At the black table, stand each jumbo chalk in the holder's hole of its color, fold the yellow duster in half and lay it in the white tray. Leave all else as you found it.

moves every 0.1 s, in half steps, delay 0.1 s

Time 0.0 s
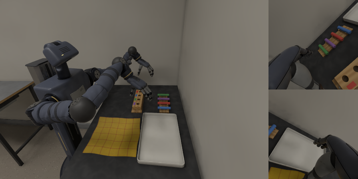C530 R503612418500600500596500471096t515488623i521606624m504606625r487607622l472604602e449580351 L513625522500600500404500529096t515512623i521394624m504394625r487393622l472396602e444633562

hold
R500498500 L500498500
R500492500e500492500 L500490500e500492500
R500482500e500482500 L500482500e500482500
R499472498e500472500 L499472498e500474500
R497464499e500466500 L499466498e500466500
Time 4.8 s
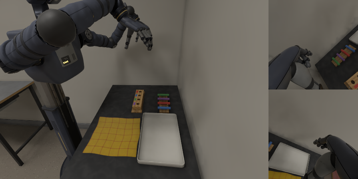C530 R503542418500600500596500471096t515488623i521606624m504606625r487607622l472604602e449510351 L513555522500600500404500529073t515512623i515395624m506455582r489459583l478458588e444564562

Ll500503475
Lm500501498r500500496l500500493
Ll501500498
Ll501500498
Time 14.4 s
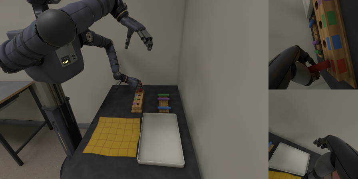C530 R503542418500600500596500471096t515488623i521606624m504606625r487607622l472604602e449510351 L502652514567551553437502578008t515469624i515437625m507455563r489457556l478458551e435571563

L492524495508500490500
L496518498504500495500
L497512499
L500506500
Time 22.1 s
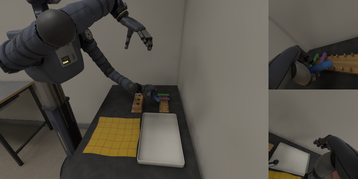C530 R503542418500600500596500471096t515488623i521606624m504606625r487607622l472604602e449510351 L525648476534589531418544463009t516470624i515438625m507455563r490457556l478458551e440610517

L462488530545554514500t500494499i501507498
L462488530544552512500t501493498e498454589
L462490530544552512500
L460492531545554514500t501492498m500500501
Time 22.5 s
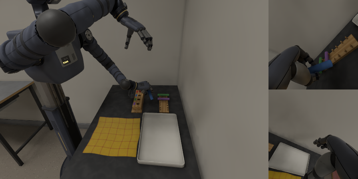C530 R503542418500600500596500471096t515488623i521606624m504606625r487607622l472604602e449510351 L517645483541580544409540512009t516471624i515438625m507455563r490457556l478458551e439601536

L460492531543554515500t500493498r500500501
L460492533542552513500l501500501
L458494534544552512500
L458494534541552512500t500492498i501508498
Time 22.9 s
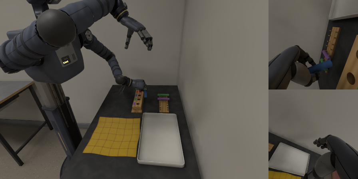C530 R503542418500600500596500471096t515488623i521606624m504606625r487607622l472604602e449510351 L509643490552568551420519556009t516471624i515438625m507455563r490457557l478458551e438587551

L457496537535544510500
L457498537527534509500t501490498i502510497r500500499
L465500530516520506500t501492498i501508497m500500499l500500499
L474504522507508503500t501493499i501507498
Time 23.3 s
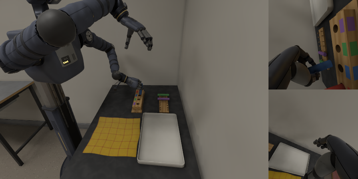C530 R503542418500600500596500471096t515488623i521606624m504606625r487607622l472604602e449510351 L501643497561562549437501577009t516470624i516438625m507455563r490457556l478458551e437573561

L486504511503502501500m499500500
Lt500493498l500500501
Lm500500501
hold
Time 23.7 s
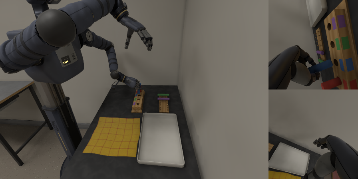C530 R503542418500600500596500471096t515488623i521606624m504606625r487607622l472604602e449510351 L499643499562561550437500578009t516470624i515438625m506455563r490457556l478458551e437572561

L500500500
L500508500
L503516501
L508520505
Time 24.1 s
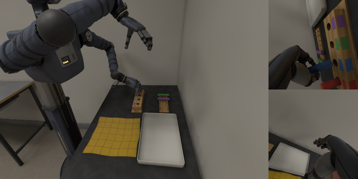C530 R503542418500600500596500471096t515488623i521606624m504606625r487607622l472604602e449510351 L499645499561561550437500578009t516470624i515438625m507455563r490457556l478458552e436573561

L512518507
L512516507
L509514506501500497500
L498512501506500491500e502514492
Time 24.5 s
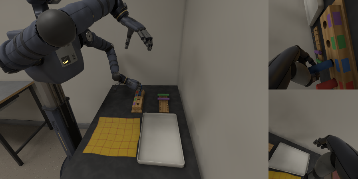C530 R503542418500600500596500471096t515488623i521606624m504606625r487607622l472604602e449510351 L502648500562561550437500578009t516470624i515438625m507455563r490457556l478458552e436575560

L490514495512500485500
L488520489515500483500
L488524489515500483500
L490524492512500485500
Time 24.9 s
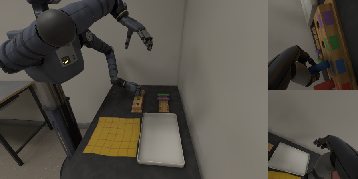C530 R503542418500600500596500471096t515488623i521606624m504606625r487607622l472604602e449510351 L500652499568548555437500578009t516470624i515438625m507455563r490457556l478458552e435582556

L493524497508500490500
L497518499
L499512498
hold
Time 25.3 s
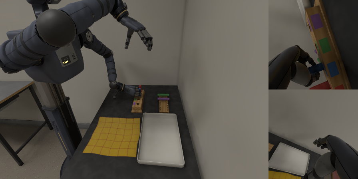C530 R503542418500600500596500471096t515488623i521606624m504606625r487607622l472604602e449510351 L499656498570543557437500578009t516470624i515438625m507455563r490457556l478458552e433586553

hold
L500500500
hold
Lt500495499i501506499
L500500500t500498500i500502500
L500502500t500501500i500499500
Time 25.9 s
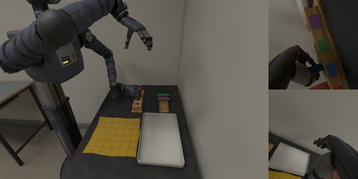C530 R503542418500600500596500471096t515488623i521606624m504606625r487607622l472604602e449510351 L499656499570543557437500578010t515471624i515437626m507455563r490457556l478458552e433587553

Lt500502500i500498500
L499500498t500503500i500497500
L495496496t500504500i500496500
L487490492t500506500i500493500m500499503r500500503l500500502
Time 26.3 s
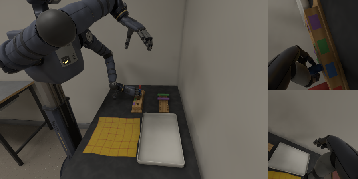C530 R503542418500600500596500471096t515488623i521606624m504606625r487607622l472604602e449510351 L498656498570543557437500578016t515474624i515433626m507455564r490457556l478458552e433587553

L480478484497498499500m500501507r500501504l501502505
L477464479493494497500m500502508r500502507l500501503
L484444482480480494500m499501507l501503504
L496428486465466490500r500499503l501502503
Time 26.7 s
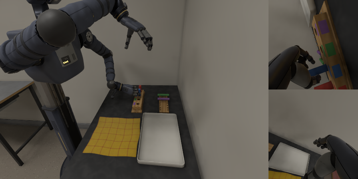C530 R503542418500600500596500471096t515488623i521606624m504606625r487607622l472604602e449510351 L495647494566548558430510571021t515478624i515428626m506457572r490459563l478461557e432587553

L509428492456456488500r500500502l501501503
L521440496454452485500m500500501r500500502
L533452500452452486500e503530472
L543462503452452486500m500500501r500501501l500500501e508530468
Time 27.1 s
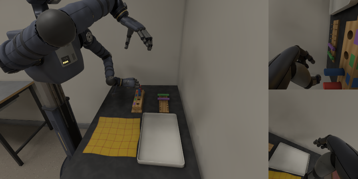C530 R502542418500600500596500471096t515488623i521606624m504606625r487607622l472604602e449510351 L498636494553561560415534540022t515478624i516428626m506456574r490459565l479461559e430592550

L550472508452452486500r500501501
L554484510452452486500
L555492512452452486500
L554500513452452486500
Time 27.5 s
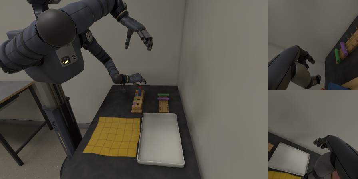C530 R503542418500600500596500471096t515488623i521606624m504606625r487607622l472604602e449510351 L509633496540576551413549494022t515478624i516428626m506456574r490460566l479461559e432599541

L554504513452452486500
L553508516451452484500e513530451
L551512517451452484500e513526451
L550516515452452486500e514524448
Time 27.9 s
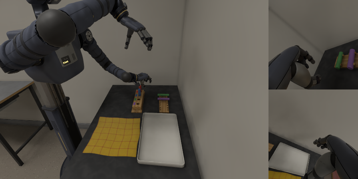C530 R503542418500600500596500471096t515488623i521606624m504606625r487607622l472604602e449510351 L520635498533588534430547447022t515478624i516428626m506456574r490460566l479461559e434606531

L548518514452454486500
L548520514452454486500
L546522515452452486500
L547526517452452486500
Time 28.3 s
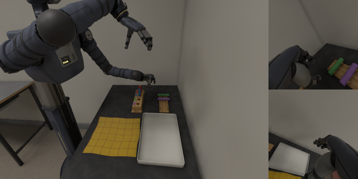C530 R503542418500600500596500471096t515488623i521606624m504606625r487607622l472604602e449510351 L530640501534593513459528413022t515478624i516428626m506456574r490460566l479461559e437610519

L553534518455454486500
L558542519458458487500
L559550517470470491500
L553552516485486495500
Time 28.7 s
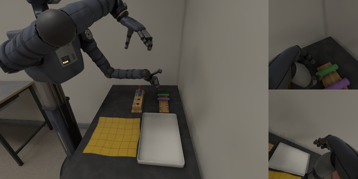C530 R503542418500600500596500471096t515488623i521606624m504606625r487607622l472604602e449510351 L542649504541591497488502401022t515478624i516428626m506456574r490460566l479461559e444611508

L538544511496496498500
L520532506e517492496
L506516501e508496502
L501504502
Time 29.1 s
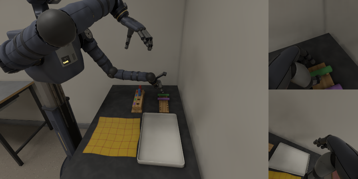C530 R503542418500600500596500471096t515488623i521606624m504606625r487607622l472604602e449510351 L548656505542591496490500400022t515478624i516428626m506456574r490460566l479461559e448609506

hold
hold
L500510500
L500522500
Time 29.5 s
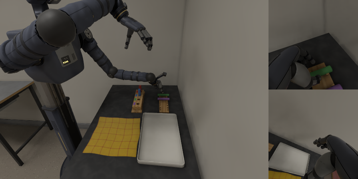C530 R503542418500600500596500471096t515488623i521606624m504606625r487607622l472604602e449510351 L548657506542591496490500401022t515478624i516428626m506456574r490460566l479461559e448609506

L499530498500502500500
L499534498
L499532498
L502526499t500496500i500506499
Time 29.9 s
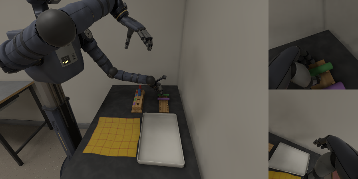C530 R503542418500600500596500471096t515488623i521606624m504606625r487607622l472604602e449510351 L548664505542591495489500401022t515478624i516428626m506456574r490460566l479461559e448609505

L500518500
L498510501t500496500i500506500
L498504501t500496500i500504500
Li500504500
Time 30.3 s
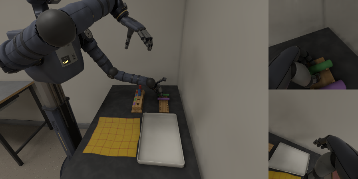C530 R503542418500600500596500471096t515488623i521606624m504606625r487607622l472604602e449510351 L548666505542591495489500401014t516474624i516434626m506456574r490460566l479461559e448609504

Lt500496500i500505500
Lt499496500i500504500
Lt499496500i499500500
Lt500497499i500504498
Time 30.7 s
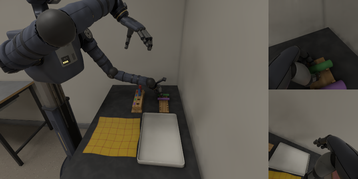C530 R503542418500600500596500471096t515488623i521606624m504606625r487607622l472604602e449510351 L548666505542591495489500401010t515471625i515437626m506456574r490460566l479461559e448609504

Lt500491498i501511497m500500498r500499498l500499498
Lt501485495i503517494m500500497r500500497l501500497
Lt501484495i503517494m500500497l501499497
Lt501486496i503515496m500500497r500500497l501499497
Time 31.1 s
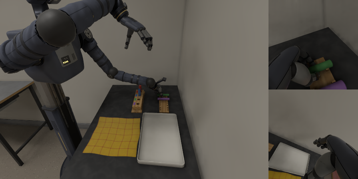C530 R503542418500600500596500471096t515488623i521606624m504606625r487607622l472604602e449510351 L548666505542591495489500401008t516470624i516439625m506456572r490460563l479461557e448609504

Lt500493498i501507498m500500497r500500497
L500494500m500500497r500500497l500500498
L499484498m500500497r500500497l500500498
L492470495503504501500i501508498m500500497l500500498
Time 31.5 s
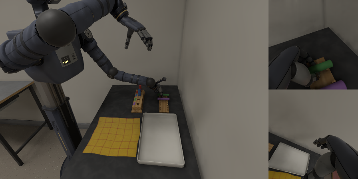C530 R503542418500600500596500471096t515488623i521606624m504606625r487607622l472604602e449510351 L548664505542591496489500401009t516471624i516439625m506456568r490460560l479460554e448610504

L483460492508510502500
L467460486520526506500m500500497r500499498l500499499
L455462479533540510500t501491498i501509497l500499499e464506547
L454468477541550512500t501490498i501510497m500499497l500499499
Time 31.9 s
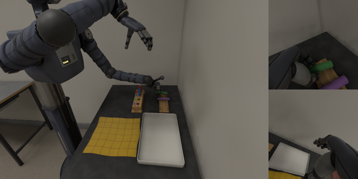C530 R503542418500600500596500471096t515488623i521606624m504606625r487607622l472604602e449510351 L541657503538593502472513405009t515471624i516439625m506456565r491459558l479459552e442611510

L460474478544552512500t501488497i502512496r499499499l500499499
L461480480544554512500t501486496i502513496r499499499
L461480480544554512500t501484495i502515495
L460480478544554512500t502483495i503516494r500499499
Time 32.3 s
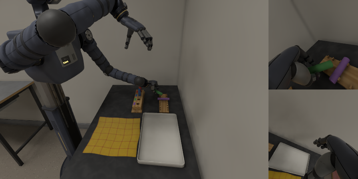C530 R503542418500600500596500471096t515488623i521606624m504606625r487607622l472604602e449510351 L533652499533593518437536432009t515470624i515439625m506455563r490458557l478458551e436609522

L460480478544552512500t502485496i503515495e489474557
L458482480544552512500t502483495i503517494r500499499e495470558
L459482481544554512500t501485496i501515495
L458484480543554515500t501487496i501513495
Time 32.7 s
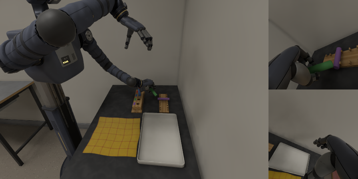C530 R503542418500600500596500471096t515488623i521606624m504606625r487607622l472604602e449510351 L524648495535587535414545475009t515470624i516439625m506455563r490457556l478458551e434604534

L458482480543552515500t501488497i501511497
L456484481544552512500t501490497i501510497l500500499
L456486481544554512500t501488497i502511497
L456486481542554513500t501490498i502510497
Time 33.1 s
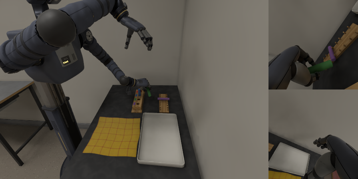C530 R503542418500600500596500471096t515488623i521606624m504606625r487607622l472604602e449510351 L515644491543577547410536524009t516470624i515439626m506455563r490457556l478458551e434596544

L455488482542552513500t501488497i502512496e513452542
L453488483544552512500t502487496i502514495
L452490481542552513500t501488497i501512496
L449494481535544510500t501486496i502513496
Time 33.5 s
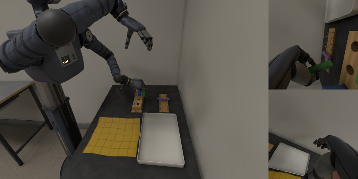C530 R503542418500600500596500471096t515488623i521606624m504606625r487607622l472604602e449510351 L506641487556566551425513565009t516470624i515439625m506455563r490457556l478458550e436587552

L451500480527534509500t501488497i502511497
L461510485516520506500t501490497i502510497
L477516491507510503500t500493498i501508498
L490514495503504501500l501500501
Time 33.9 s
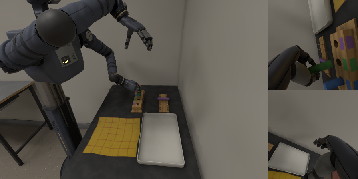C530 R502542418500600500596500471096t515488623i521606624m504606625r487607622l472604602e449510351 L498642484562561549437500578009t516470624i516438626m506455563r490457556l478458550e436585553

hold
Lr500500501
hold
L500500500
L501506502497498499500
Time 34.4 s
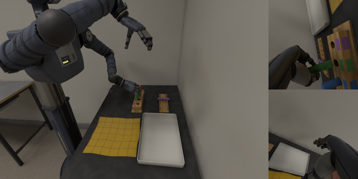C530 R503542418500600500596500471096t515488623i521606624m504606625r487607622l472604602e449510351 L497643484562561549438500578009t516471624i516438626m506455563r490457557l478458551e436586553

L502514503496498501500
L506518506496500501500
L510518508
L511516510
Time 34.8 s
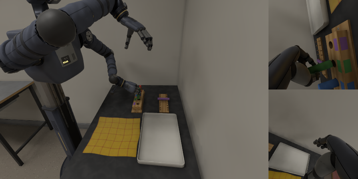C530 R503542418500600500596500471096t515488623i521606624m504606625r487607622l472604602e449510351 L499647485562562548437502578009t516471624i516438626m506455563r490457557l478458551e435586553

L508514509501500497500
L500514500506500491500
L490516492512500485500
L485520488515500483500
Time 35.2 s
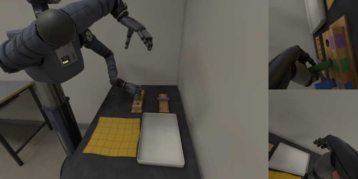C530 R503542418500600500596500471096t515488623i521606624m504606625r487607622l472604602e449510351 L499650485566555551438502578009t516471624i515438626m506455563r490457557l478458551e434589551

L486522490515500483500
L490524492510500486500
L495524496508500490500
L499520498
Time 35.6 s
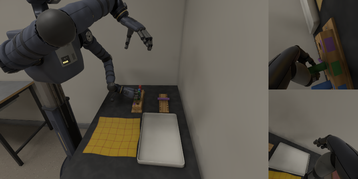C530 R503542418500600500596500471096t515488623i521606624m504606625r487607622l472604602e449510351 L497655484571545555438502578009t516471624i515438626m506455563r490457557l478458551e431595546

L499512498
hold
L497502499
Le507498500
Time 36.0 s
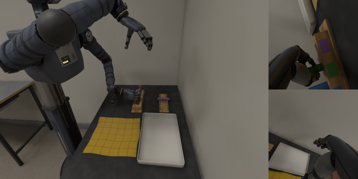C530 R503542418500600500596500471096t515488623i521606624m504606625r487607622l472604602e449510351 L497656484571545555438502578009t516471624i515438626m506455563r490457557l478458551e430596545

L500500500
hold
Lt501494499i501506498
L500500500t500498500i500502500
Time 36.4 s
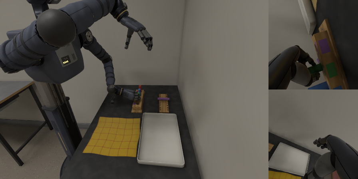C530 R503542418500600500596500471096t515488623i521606624m504606625r487607622l472604602e449510351 L497656484571545555438502578010t516471624i516438626m506455563r490457557l478458551e431596545

Lt500501500i500499500
L500502500t500502500i500498500
Lt500503500i500497500
L495496496t500504500i500496500
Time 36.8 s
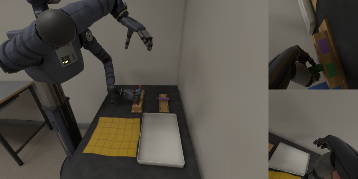C530 R503542418500600500596500471096t515488623i521606624m504606625r487607622l472604602e449510351 L497656484571545555438502578014t516474624i515435626m506455563r490457557l478458551e431596545

L489488490t500507500i500491500m500502503r500500503l500501501
L480478484t500504500m500501503r500502506l501502505
L475464480497498499500m500501509r500501504l500501504
L485436481491490497500t499500500m500501507l500501503
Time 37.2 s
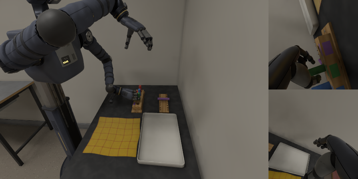C530 R503542418500600500596500471096t515488623i521606624m504606625r487607622l472604602e449510351 L494652481570545555437502578022t516478624i516428626m506456567r490459562l479460555e430596545

L503412486480478494500i499500500m500500506r500502503l500500502
L522418493467466490500m500500503
L537442498456458488500r500501503l500500502
L547466503454454487500r500500502l500500502e505530461
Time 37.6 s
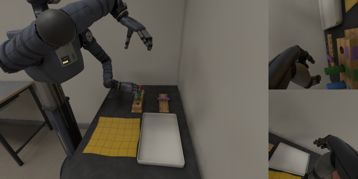C530 R502542418500600500596500471096t515488623i521606624m504606625r487607622l472604602e449510351 L497636479561554558423523559022t515478624i515427626m506457573r490460564l478460557e429599542

L554480506452452486500
L556492509452452486500
L554500510452452486500m500499501l501501501
L553506511454452487500
